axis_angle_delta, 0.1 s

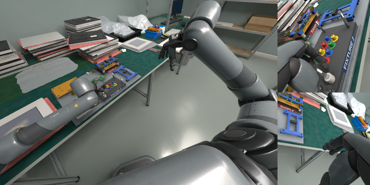R 505 -291 264, 0 0 -100, 100 0 0, 96, tips 17 -13 122, 29 106 123, 6 107 125, -18 107 121. L 570 86 57, 6 -1 -100, -98 21 -6, 21, tips 17 -19 123, 26 -69 125, 6 -44 73, -13 -40 65. Base. Camera 125 -23 526, 63 -19 -75, -29 -96 0

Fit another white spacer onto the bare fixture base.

right position: 0.0 0.0 0.0
left position: 0.0 0.0 2.5; rotation: -0.68 -0.52 -0.52 0.1; gripper: 1.7; thumb: 0.0 -0.4 0.0; index: 0.0 0.0 0.0; middle: 0.0 0.0 0.1; ring: 0.0 0.0 0.1
base: 0.0 0.0 0.0
